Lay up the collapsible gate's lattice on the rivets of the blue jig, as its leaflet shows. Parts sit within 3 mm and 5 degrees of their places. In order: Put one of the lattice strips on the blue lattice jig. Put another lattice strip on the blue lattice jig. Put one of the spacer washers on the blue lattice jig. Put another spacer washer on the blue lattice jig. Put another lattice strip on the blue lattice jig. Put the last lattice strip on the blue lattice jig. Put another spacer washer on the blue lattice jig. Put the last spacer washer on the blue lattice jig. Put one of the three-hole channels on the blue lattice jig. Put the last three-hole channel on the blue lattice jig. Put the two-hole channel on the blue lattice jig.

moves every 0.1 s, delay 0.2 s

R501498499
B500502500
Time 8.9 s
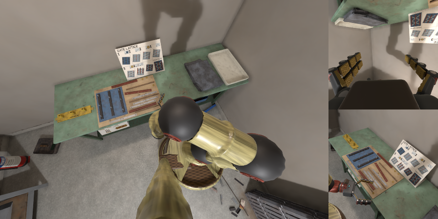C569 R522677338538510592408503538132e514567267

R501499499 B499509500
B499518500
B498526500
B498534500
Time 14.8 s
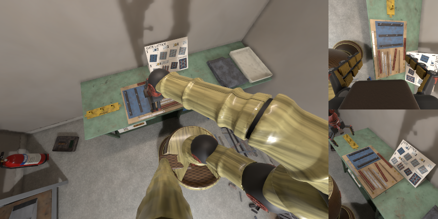C569 R484644320476594524472470591132e566536234

R501504499e500505501
R501509499e500511500
R502514499e500516500
R501517499e500519500
R501521499e500521501
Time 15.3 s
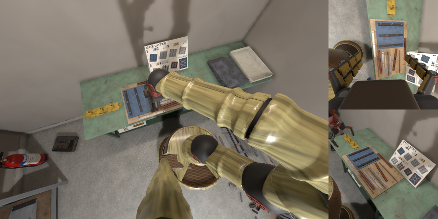C569 R484645320476594524472470591132e566536235

R501525499e499522502
R502525499e499522502
R502522499e500522501
R501519499e501522500
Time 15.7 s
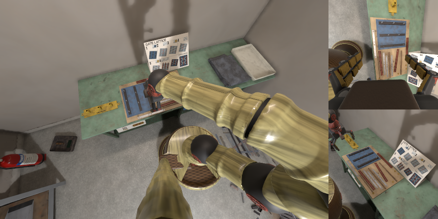C569 R484646320476594524472470591132e565536235

R501519499e500522500
R501520499e500521500
R501521499e500521501
R501520499e500521500
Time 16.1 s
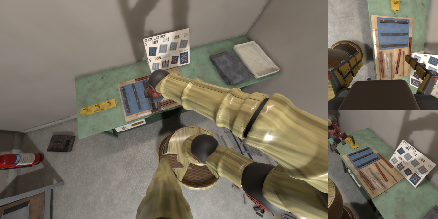C569 R484646320476594524472470591132e565536235

R501520499e500521500
R501519499e500521500
R501520499e500521500
R501519499e500521500
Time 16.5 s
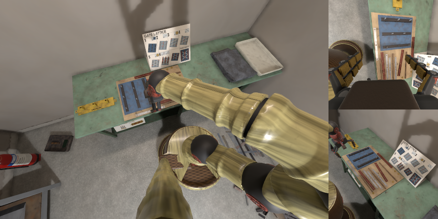C569 R484646320476594524472470591132e565536235

R501518499e500520500
R501518499e500520500
R501518499e500520500
R501519499e500520500
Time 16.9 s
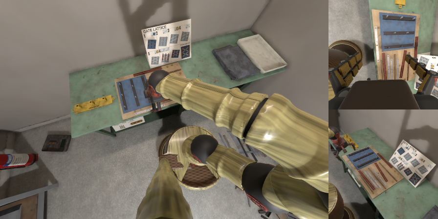C569 R484646320476594524472470591132e565536235

R501519499e500520500
R502519499e500520500
R501518499e500519500
R501517499e500519500
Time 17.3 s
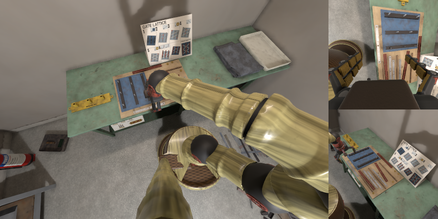C569 R484646320476594524472470591132e565536235

R501517499e500519500
R501517499e500519500
R501517499e500519500
R501517499e500519500
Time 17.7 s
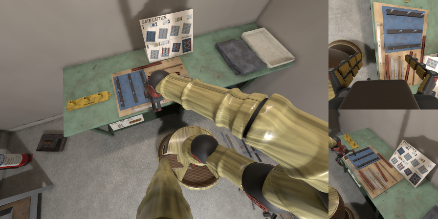C569 R484646320476594524472470591132e565536235

R501515499e501519499
R501510499e502517498
R501505499e501511499
hold
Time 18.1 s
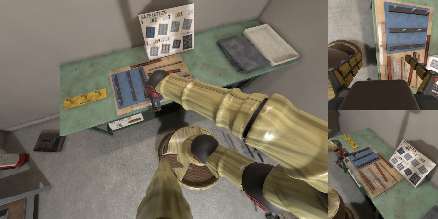C569 R484646320476594524472470591132e566536235

hold
R495506507497500497460
R488515513494501494460
R483525519490501490460
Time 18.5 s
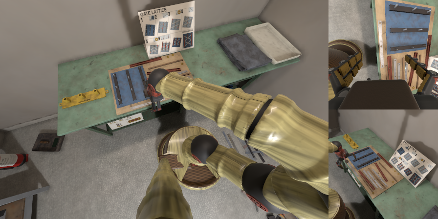C569 R484645320476594524472469591132e566536235

R483529518488500489500
R488528513489500490500
R494523507492500492460
R499516501495500494460
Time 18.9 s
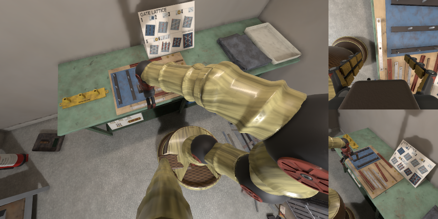C569 R477654326489599511470486594126e548534253

R501511499496500496460
R501505499498500498460
R501501500500500499460
R501498500501500500460
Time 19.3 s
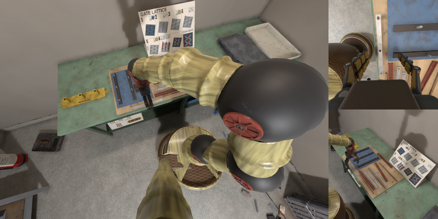C569 R476662328499600501469499595091e538536264

R501499499500500501462
R501499499
R501499499500500500500
hold
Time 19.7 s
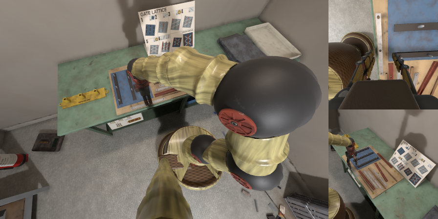C569 R476663328500600500469500595054e537536265

hold
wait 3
R500498500
hold
hold
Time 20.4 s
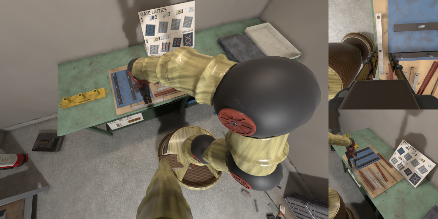C569 R476663328500600500469500595035e537536265

hold
R501504496500500500494
R501510493
R501514492
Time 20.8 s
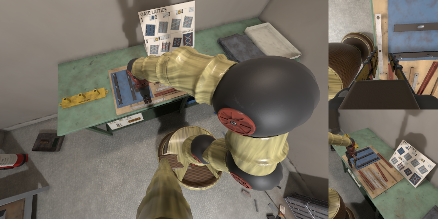C569 R476663328500600500469500595035e537536265

R501513492
R501512495500501501500
R501512497
R501510499
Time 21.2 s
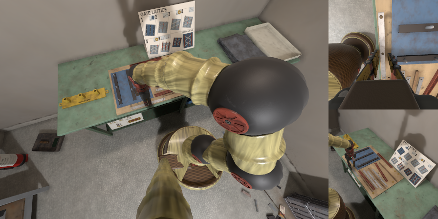C569 R476669325500600500469500595029e536537266

R501507499
hold
hold
R501499499500500500482
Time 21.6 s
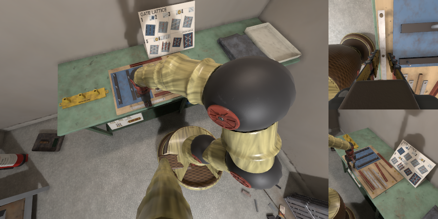C569 R476673325500600500470500595028e534538267

hold
hold
hold
hold
hold
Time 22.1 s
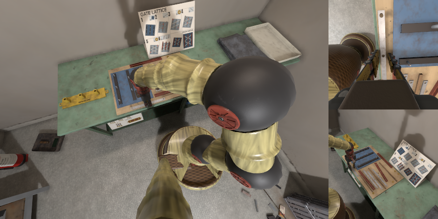C569 R476673325500600500470500595029e534538267

hold
hold
hold
hold
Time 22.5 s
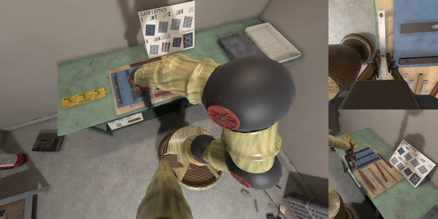C569 R476673325500600500470500595018e534538267

R501489500
R500477500501499500500
R497462503501494500500
R493456506500489500500
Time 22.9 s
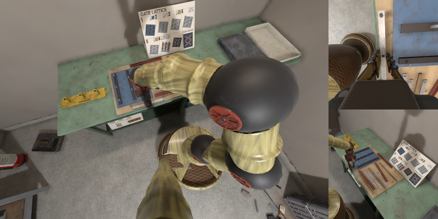C569 R476671325500600500470500595018e535538267

R482459515500487500500
R473471523500486499500
R466484529500486499500
R463493531500486500500
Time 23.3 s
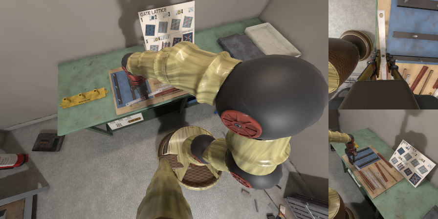C569 R470655330500600501455499589018e537535264

R463499531500485501500
R465504529501486501500
R471510523501488501500
R478514517501490501500
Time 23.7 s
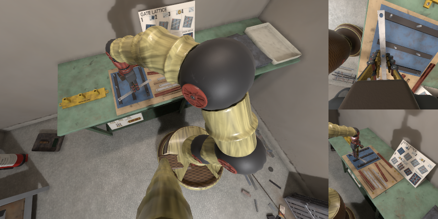C569 R455653343501600499437501578018e525538276

R488514510501492501500
R496512504501495501500
R500506499501497501500
R501501498
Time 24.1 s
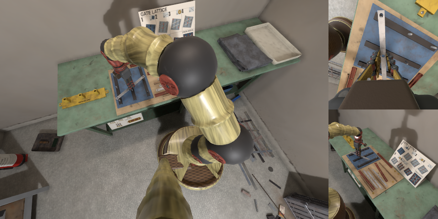C569 R447659349500600500427501569018e516544284

R501498499
hold
hold
R501499500499501500500
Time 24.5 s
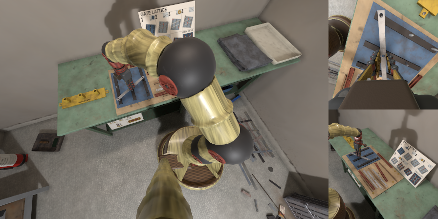C569 R446661349500600500426500567018e515544284

R501501500498501499500
R500503499499501499500
R500503499
R501503499
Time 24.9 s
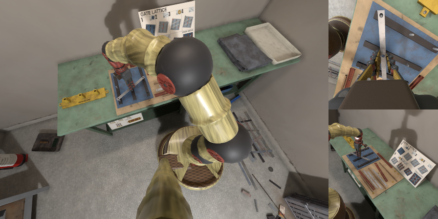C569 R446662350501600498427502568018e514545286

R502503499
R501503499
R501503499
R501503499
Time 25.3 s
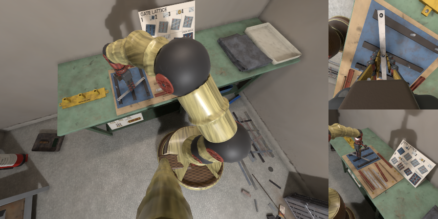C569 R446664350501600499427501568018e514546286

R501503499
R501502499
R501503499
R501503499
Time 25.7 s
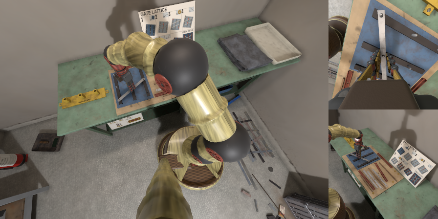C569 R446666350501600499427501568018e513546287

R501503499
R501502499
R501502499
R501501499
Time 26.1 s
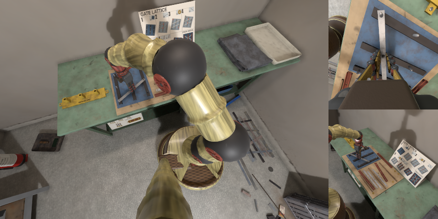C569 R446668350501600499427501568018e513547287

hold
hold
R501499499500500500513
hold
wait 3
